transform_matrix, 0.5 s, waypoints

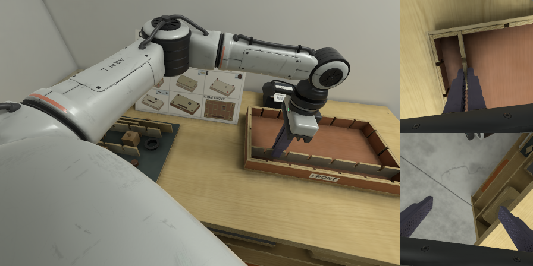R 335 -368 160, 0 0 -100, 53 85 0, 128. L 523 95 50, -2 4 -100, 87 50 1, 5. Base. Head 41 46. Camera 130 53 462, 52 46 -72, 66 -75 0
right matrix: -0.846 0.533 0.003 0.335 0.533 0.846 0.002 -0.368 -0.001 0.003 -1.000 0.160; gripper: 0.128
left matrix: -0.495 0.869 -0.015 0.523 0.868 0.495 0.038 0.095 0.040 0.006 -0.999 0.050; gripper: 0.005
base: 0.000 0.000 0.000
head: 0.722 0.803

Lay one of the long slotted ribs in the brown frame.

right matrix: -0.846 0.533 0.003 0.335 0.533 0.846 0.002 -0.368 -0.002 0.003 -1.000 0.161
left matrix: -0.495 0.869 -0.015 0.523 0.868 0.495 0.040 0.095 0.042 0.007 -0.999 0.050; gripper: 0.020
